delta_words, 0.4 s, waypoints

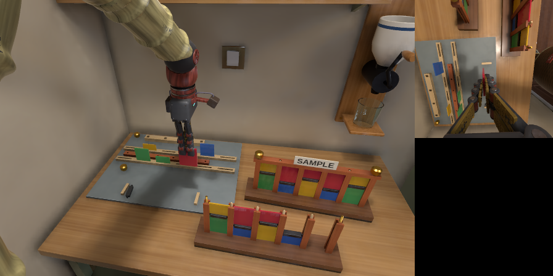R -69 458 606, -1 100 1, -20 1 -98, 4. Base. Camera 1490, -1 57 82, 100 2 0

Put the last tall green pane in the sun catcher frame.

R right 103 up 11 near 70 tipright 1 close 3 B500500500
